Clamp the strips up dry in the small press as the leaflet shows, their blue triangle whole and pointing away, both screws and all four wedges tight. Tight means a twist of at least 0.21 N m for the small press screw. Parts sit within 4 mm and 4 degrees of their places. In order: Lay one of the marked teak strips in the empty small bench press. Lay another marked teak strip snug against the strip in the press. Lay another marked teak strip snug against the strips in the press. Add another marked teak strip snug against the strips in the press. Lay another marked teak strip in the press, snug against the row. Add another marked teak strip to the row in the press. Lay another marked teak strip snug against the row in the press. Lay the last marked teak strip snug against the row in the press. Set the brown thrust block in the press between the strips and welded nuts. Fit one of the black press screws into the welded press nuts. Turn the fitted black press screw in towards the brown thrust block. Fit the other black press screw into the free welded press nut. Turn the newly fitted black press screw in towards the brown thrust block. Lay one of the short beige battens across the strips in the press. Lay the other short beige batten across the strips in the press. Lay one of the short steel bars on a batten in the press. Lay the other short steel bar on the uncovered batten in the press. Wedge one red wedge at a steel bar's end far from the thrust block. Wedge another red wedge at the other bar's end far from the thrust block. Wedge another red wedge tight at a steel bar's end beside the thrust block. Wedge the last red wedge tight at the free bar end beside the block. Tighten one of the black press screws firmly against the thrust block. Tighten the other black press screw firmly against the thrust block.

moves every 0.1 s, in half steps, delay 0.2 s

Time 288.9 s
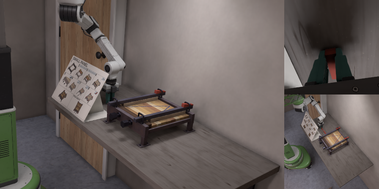C520 R472709760500600500578500562019e431597808

R500422500
R500436500
R498460500
R500482498
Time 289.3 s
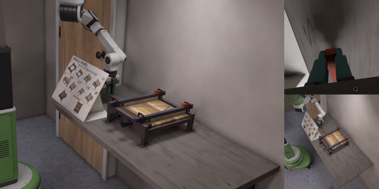C520 R472693760500600500578500562019e428585811

hold
hold
hold
R512484495500484500500e508498498
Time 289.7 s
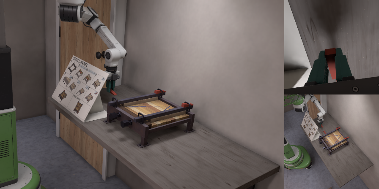C520 R472690760500600500578500562019e428584812

R529468486500468500500
R550452475500454500500
R566444468500448500500
R578440463500444500500
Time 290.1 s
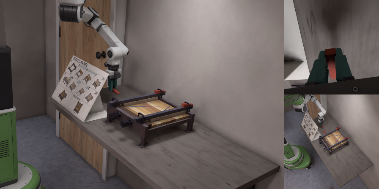C520 R478684757500600500564500577019e431584811

R585440461500444500500e567508482
R587440459500444500500e575502479
R587440461500444500500
R580444463500444500500
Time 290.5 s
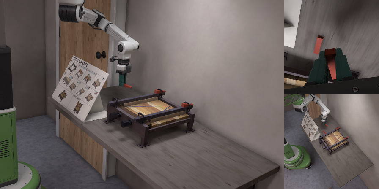C520 R495672749500600500529500596019e444586808

R574450464500446500500
R558462471500452500500
R539474480500460498500
R519486491500476498500
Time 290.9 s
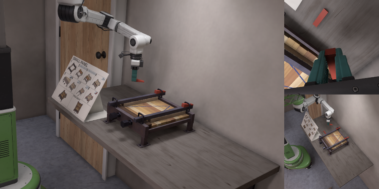C520 R509662742499600500495500600019e454587804

R506496498
hold
R500500500500500500500
hold
